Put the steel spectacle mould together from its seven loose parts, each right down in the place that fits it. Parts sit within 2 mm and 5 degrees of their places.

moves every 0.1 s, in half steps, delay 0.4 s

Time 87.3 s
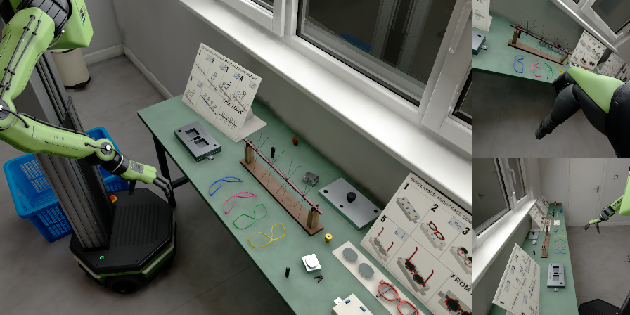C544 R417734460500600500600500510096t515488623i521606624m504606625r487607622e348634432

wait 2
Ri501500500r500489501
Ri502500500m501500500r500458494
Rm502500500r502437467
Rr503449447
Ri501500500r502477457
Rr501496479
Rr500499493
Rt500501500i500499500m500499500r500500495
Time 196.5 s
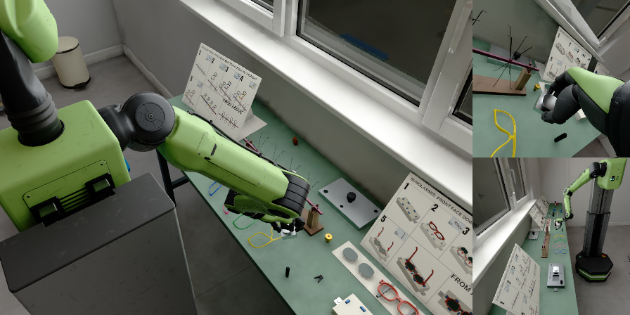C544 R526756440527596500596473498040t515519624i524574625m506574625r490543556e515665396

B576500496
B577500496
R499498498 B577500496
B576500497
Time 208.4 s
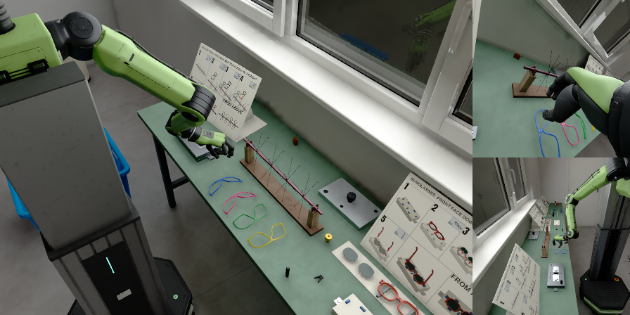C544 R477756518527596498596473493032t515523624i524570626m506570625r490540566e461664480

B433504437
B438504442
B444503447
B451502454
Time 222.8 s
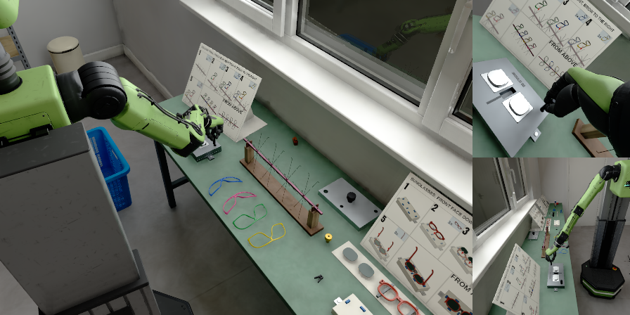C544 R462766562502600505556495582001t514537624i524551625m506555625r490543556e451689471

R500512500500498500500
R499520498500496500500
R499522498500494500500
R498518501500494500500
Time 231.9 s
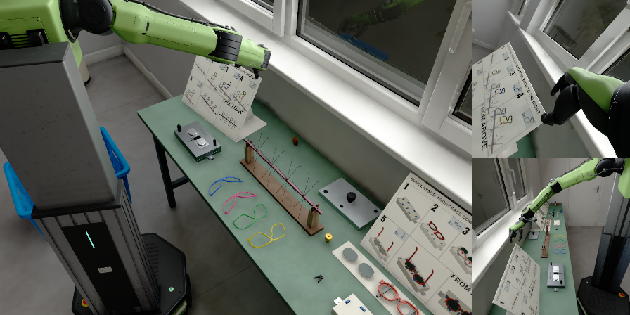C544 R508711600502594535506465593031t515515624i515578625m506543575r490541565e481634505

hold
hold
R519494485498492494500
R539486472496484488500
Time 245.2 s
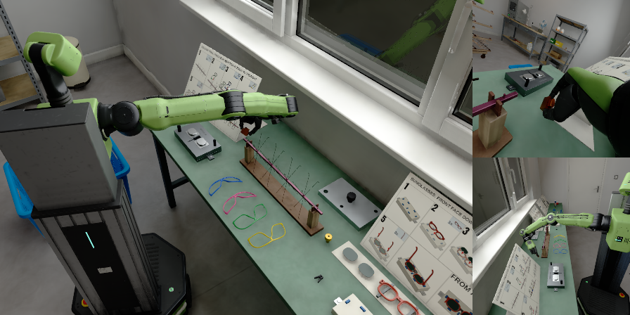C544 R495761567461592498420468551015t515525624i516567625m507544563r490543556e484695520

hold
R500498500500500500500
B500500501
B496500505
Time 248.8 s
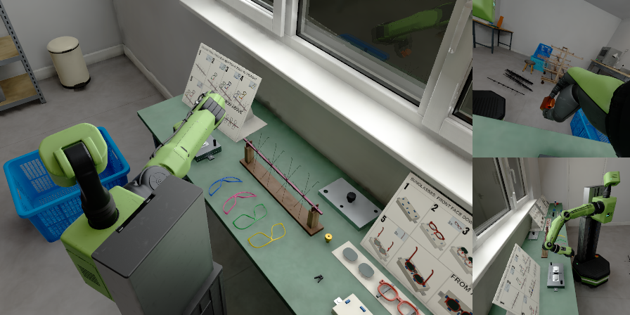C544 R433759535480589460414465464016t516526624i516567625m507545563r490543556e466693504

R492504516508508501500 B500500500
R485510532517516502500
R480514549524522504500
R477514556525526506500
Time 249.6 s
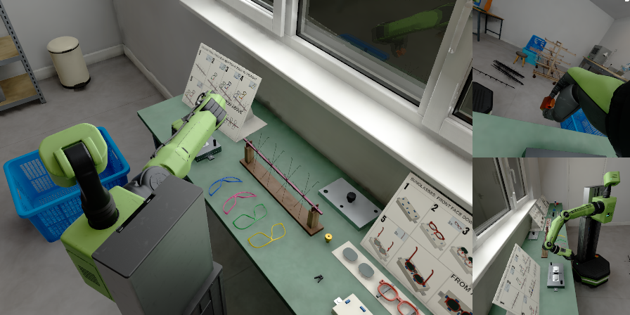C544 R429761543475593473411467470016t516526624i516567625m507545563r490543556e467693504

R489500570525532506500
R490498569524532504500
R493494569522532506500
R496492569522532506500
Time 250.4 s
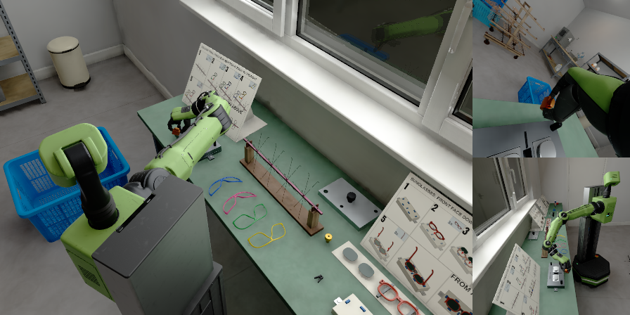C544 R423762572466592518406466499016t516526624i516567625m507545563r490543556e471697501

R512486561518536506500
R516486559515536506500
R517486558515536506500
R520484555514536505500
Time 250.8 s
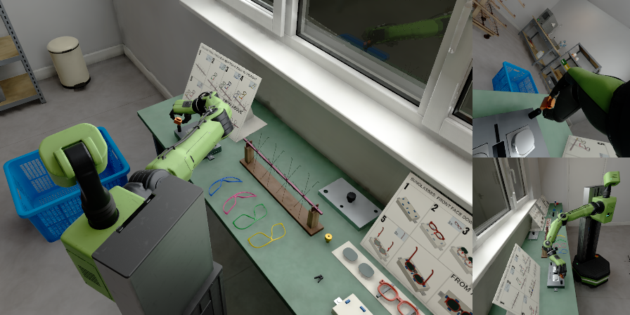C544 R424760586470587539409461516016t516526624i516567625m507545563r490543556e472701500

R525484552512536506500
R527484547512536506500
R529488543511538507500
R529488541509538505500
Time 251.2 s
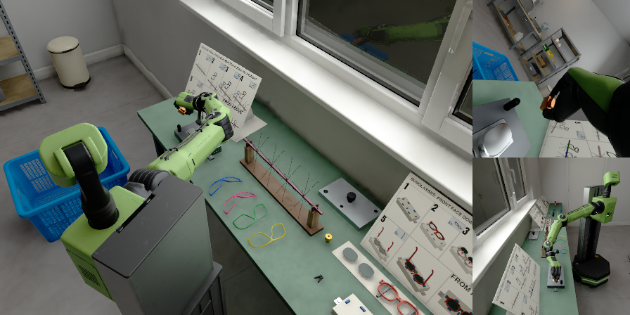C544 R428757599478581554418455535016t516526624i516567625m507545563r490543556e473704500

R531490537508538507500
R533490533506538508500
R534492527505538506500
R534494524505538506500
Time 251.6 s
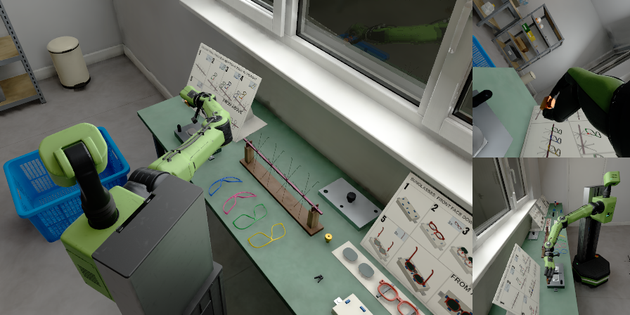C544 R434754609491576564431449551016t516526624i516567625m507545563r490543556e472707499

R533494520502538506500
R534498514501538507500
R532498508499538508500
R532502505498538507500
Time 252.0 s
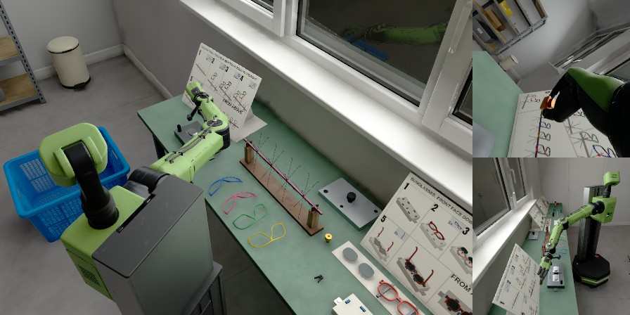C544 R442752615505574567450443565016t516526624i516567625m507545563r490543556e471711499

R530504499498538507500
R528506496496538508500
R525506490493538508500
R523508487493538508500
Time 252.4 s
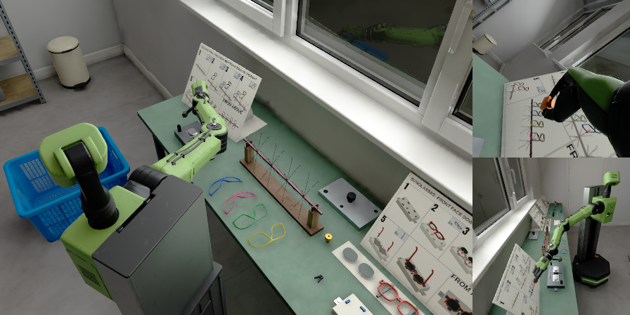C544 R450752618519574564473441576016t516526624i516567625m507545563r490543556e469715499

R518510481492536509500t500514497
R516512478489536509500
R511514471489536509500
R507514467486536508500
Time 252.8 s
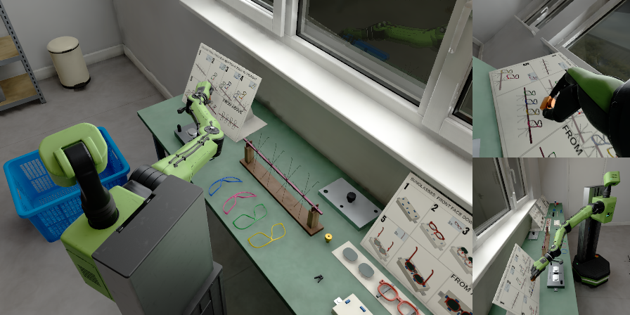C544 R456754616531578554498444583016t516526624i516567625m507545563r490543556e465719500

R502514463485534509500
R496514460485534509500
R493514455482534509500
R487512451480532510500
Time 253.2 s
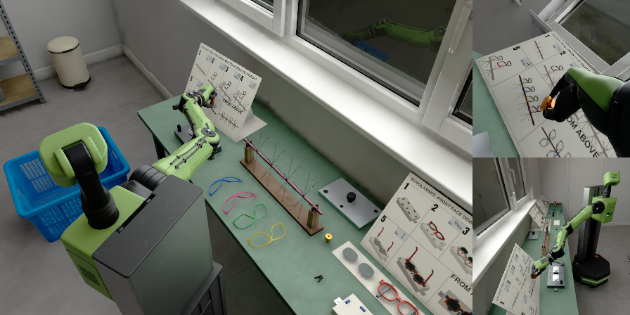C544 R459757611537584539523451584016t515526624i516567625m507545563r490543556e460721501

R481508449479530509500
R475506446479530509500
R470504442477530510500
R466502440476530511500
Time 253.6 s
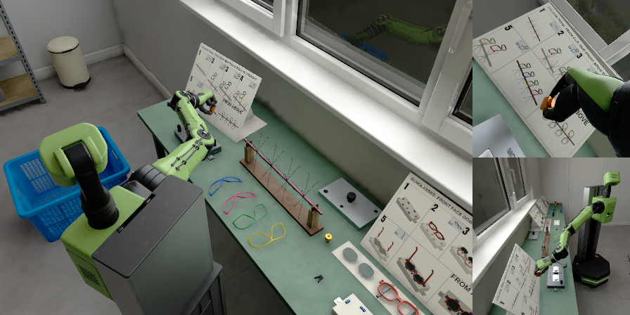C544 R458761602538591519546464581016t515526624i516567625m507545563r490543556e455724502

R462498438473528511500
R460498440475526510500
R464510447478520507500
R470528458482514506500
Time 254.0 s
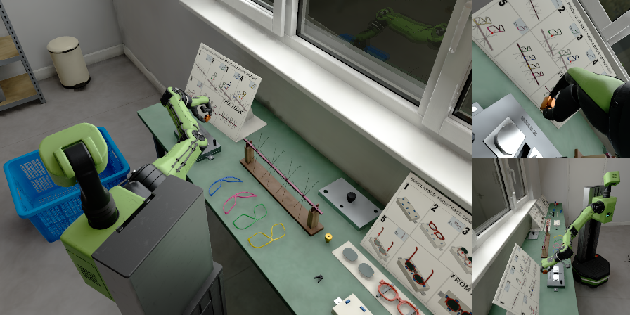C544 R452763590533594497565479573016t515526624i516567625m507545563r490543556e449725503

R483538475487506503500
R491536489
R499522496
hold
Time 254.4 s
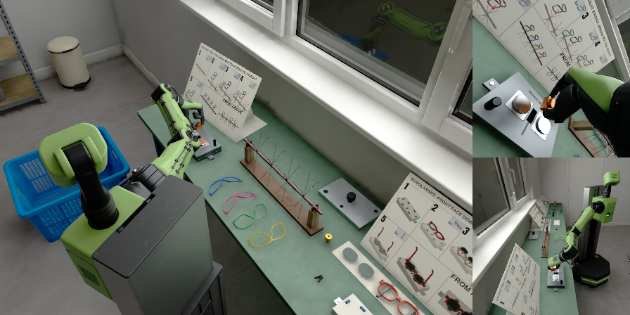C544 R444764578525594477577495564016t515526624i516567625m507545563r490543556e442725504

hold
hold
hold
R500500500501504502500
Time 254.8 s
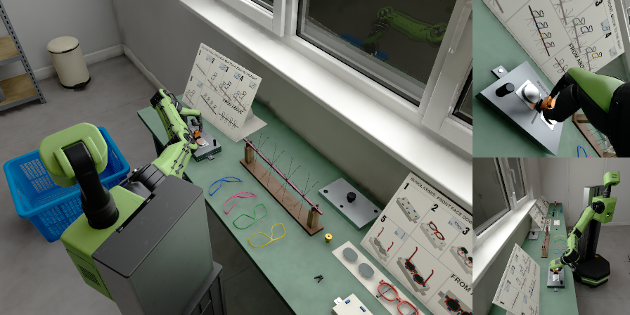C544 R443770575524593473578499563016t515526624i516567625m507545563r490543556e439727503

R500502500502508503500
R500502497504510502500
R500502497504510502500
R500502497504510502500
R500502497502508503500
R500502497501506502500
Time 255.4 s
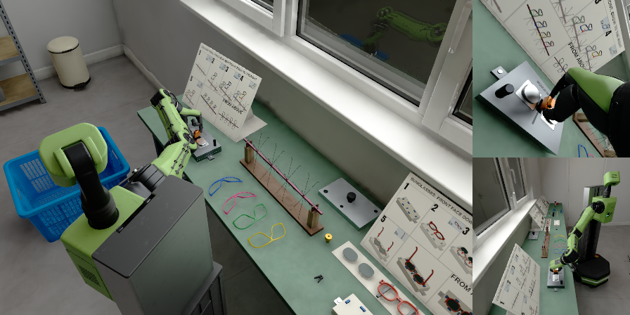C544 R443771575522594473580499561016t515526624i516567625m507545563r490543556e439727503

hold
R500506500
R500512500500498500500
R500516500
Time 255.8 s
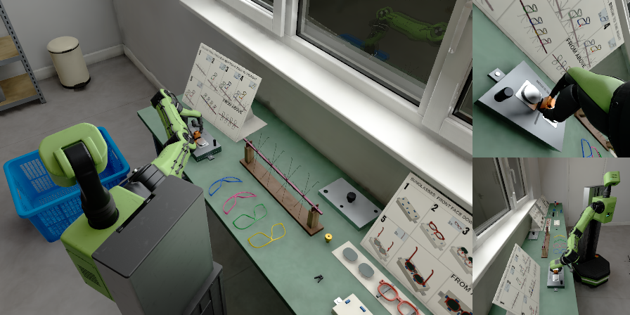C544 R442771575519595474584499555016t515526624i516567625m507545563r490543556e438727503

R500514500
R500508500t502514496
hold
hold
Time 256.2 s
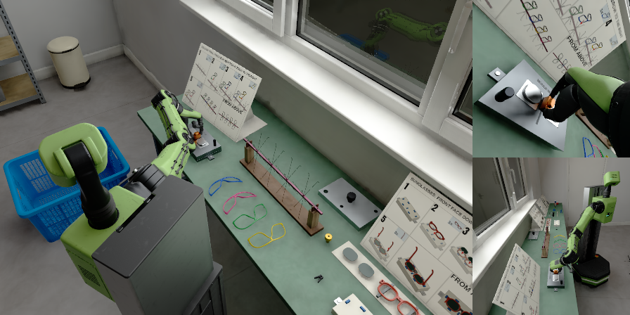C544 R442773575518595474584499554016t515526624i516567625m507545563r490543556e438727503

R500502500t501507499i500493499
Rt500500501i500500501
Rt500498500i500501500
Rt500497500i501503500
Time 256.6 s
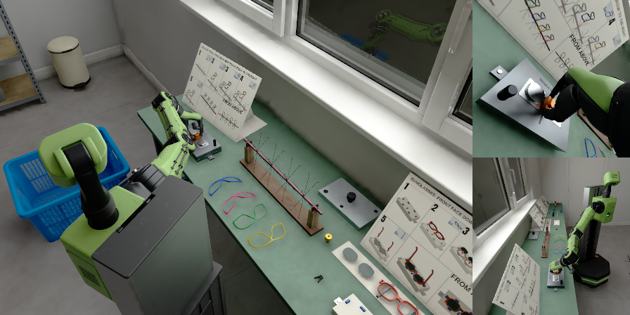C544 R442775575518595474584499555016t515526624i515567625m507545563r490543556e437728503

R500504500t500496499i500504499
Rt500494500i500507500m500499503r500499503
Rt501493500i500508500m500498507r500499505
Rt501494501i500507500m500498507r500499505
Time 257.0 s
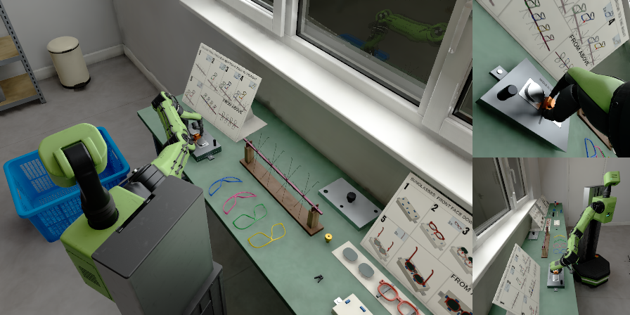C544 R442775575518595474584499555018t514524624i515569626m507545563r490543556e437728503

Rt501495501i500505500m500500507r500499506
Rt502496501r500499505
Ri500499500m500500503r500499504
Rt502497500i500497500
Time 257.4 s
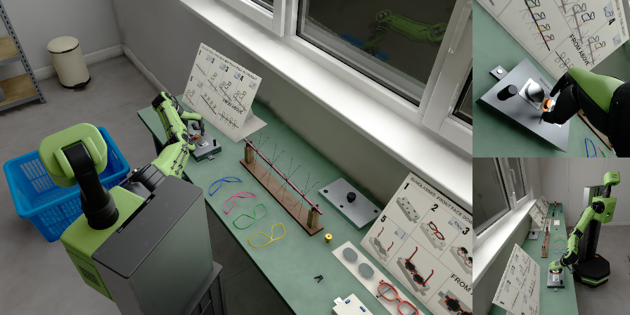C544 R442775575518595474584499555026t514519624i515575625m507544568r490542559e437728503

Rr500500501
Rr500500501
hold
R499498498t502499500i500499500
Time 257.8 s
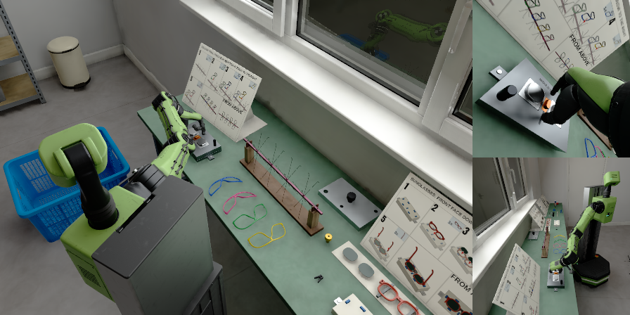C544 R443775575518595474584499555029t514517625i515578625m507544573r490540565e437728503

R499484498t501505500i500495500m500500499r500500499e502486499
R500466500t501510499i501491499m500500497r500500497e502468499
R500450500t500501500i500501500m500500501r500500501e503456500
R499448498r500500501e503458500
R500454500e503460500
R500464500e502462499
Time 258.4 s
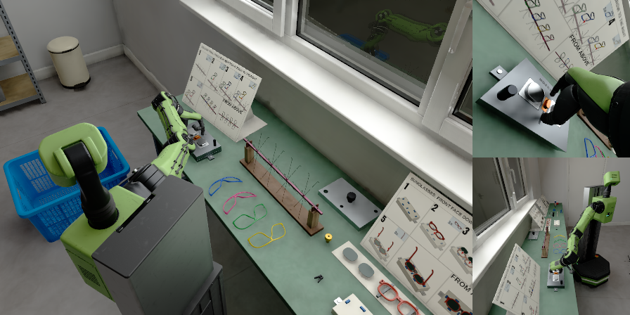C544 R442774575518595474584499555027t516517624i515574625m507543574r490540566e437727503

R500476500e498464497
hold
hold
hold
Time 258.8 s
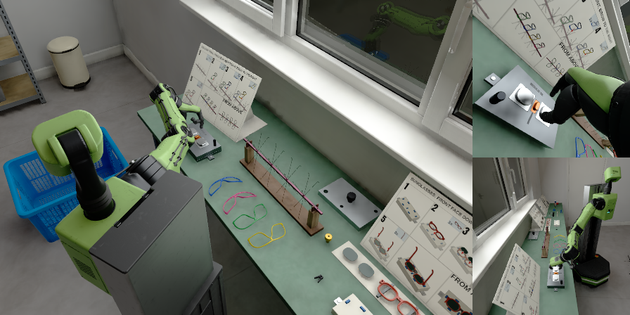C544 R442764575518595474584499555026t515518624i515575625m507543574r490540566e438718503

hold
hold
Ri500502500
Rt499494501i501508501m499501509
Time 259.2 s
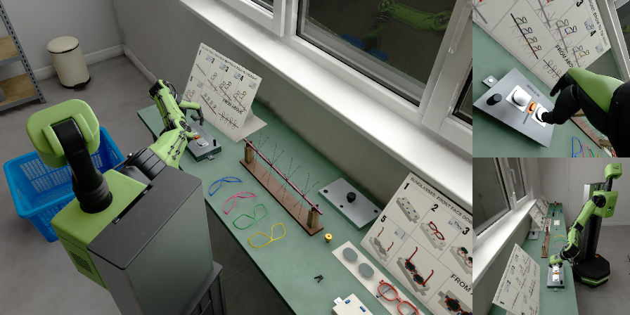C544 R442761575518595474584499555026t515518624i515575625m507543574r490540566e437714503

Rt500486502i504517502m498510530
Rt500477500i505525499m499538546
Rt500478498i506522497m500553540
Rt500484497i505513497m502547520
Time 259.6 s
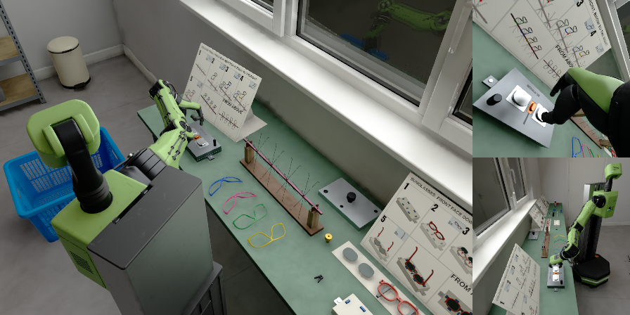C544 R442761575518595474584499555027t515518624i515576625m507543574r490540566e437714503

Rt500491498m501526505
Ri502500500m501514499
hold
hold
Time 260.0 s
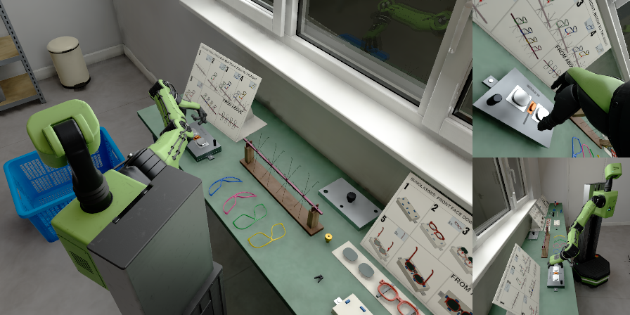C544 R442761575518595474584499555077t515496625i520601625m505575622r490540566e437714503

R497482510510494497500t500508501i500488501m500491500
R493464521521490494500t500512501i500484501m500488500
R487448525529486495500t500514501i500486501m500488500
R480444523532484495500t500513500i500488500m500488500
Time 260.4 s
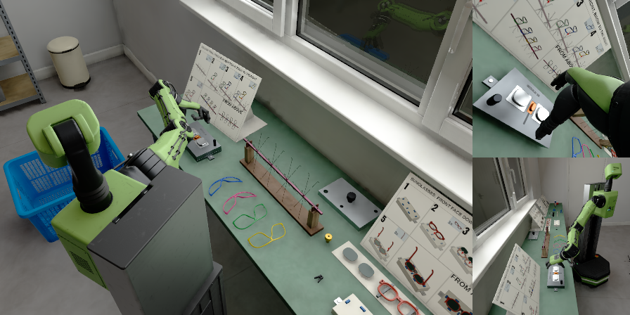C544 R442761575518595474584499555096t515488623i524605624m506605625r490540566e437714503

R471442518533482494500t500513500i500489500m500488500
R466442511532480495500t500512500i500496500m500488500
R462446504529480498500t500505500i500496500m500495500
R463452498526480498500t500499500i500499500m500499500
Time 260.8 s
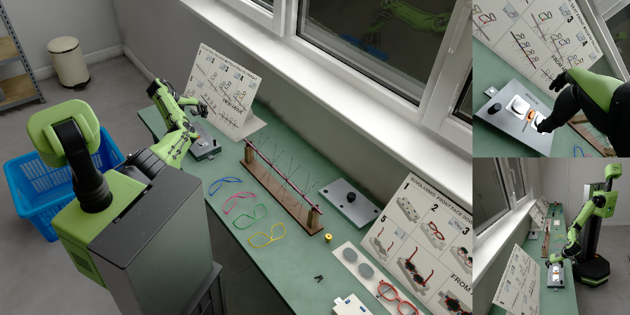C544 R441755579522597487580489559078t515499624i524590625m506594625r490540566e442714502

R465464494519482498500t500503500i500496500m500499500
R472474494514486499500t500502500i500499500m500498500
R484486495t500505500i500498500m500497500
R493494498503498500500t500501500i500501500m500499500
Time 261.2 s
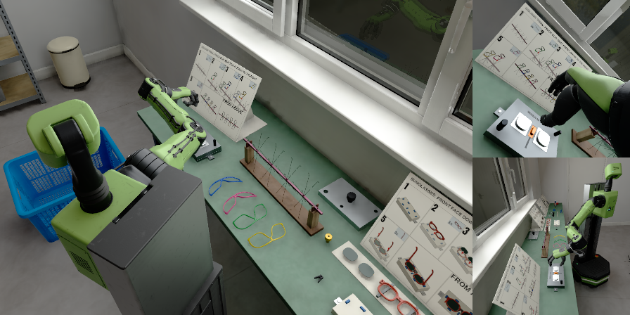C544 R435743582526596513571473565054t515513624i524581626m506581625r490540566e449715501

hold
Ri500501500
B500500499
B500500493
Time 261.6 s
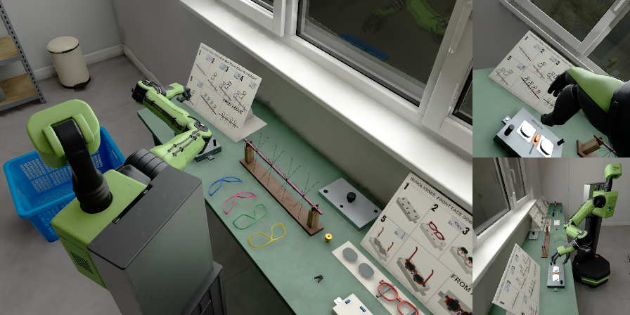C544 R429737582525593526564464568050t515514624i524579626m506580625r490540566e453714500

B500500480
R503500500 B500500465
B500500451
B500500440
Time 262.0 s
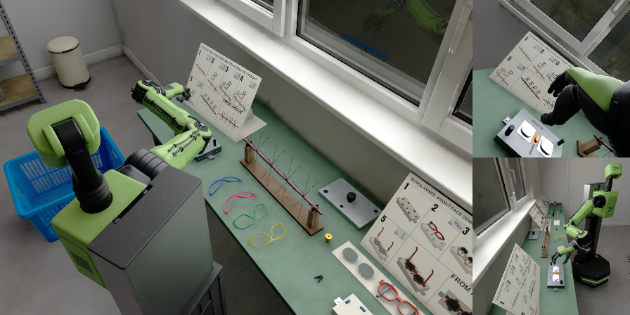C544 R429737582524593526564464568050t515515624i524579626m506579625r490540566e453714500

R503500500 B500500431
B500500425
R502500499500500500500 B500500423
B500500422
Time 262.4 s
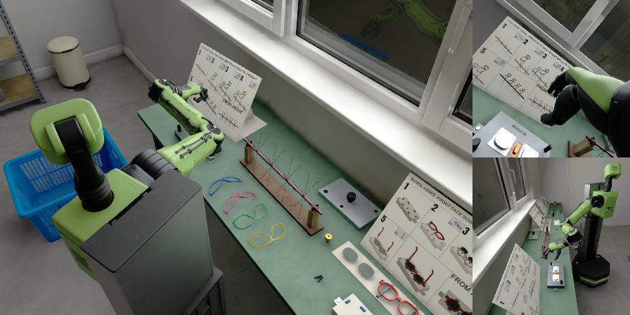C544 R451737580527593523571464561050t515515624i524579626m506579625r490540566e464714497

B500500426
B500500431
B500500441
B500500451
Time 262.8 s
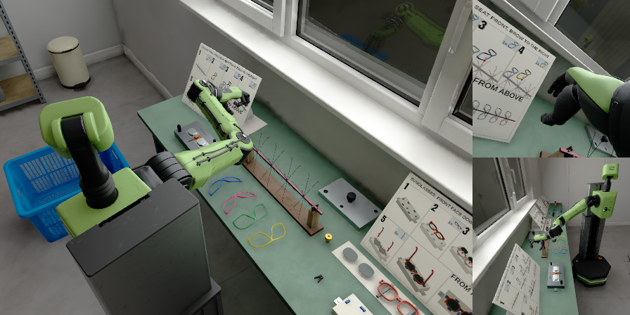C544 R494737570532593516582464544050t515515624i524579626m506579625r490540566e487714487

R497498500 B500500464
B500500479
R496498501 B498500492
B490500496
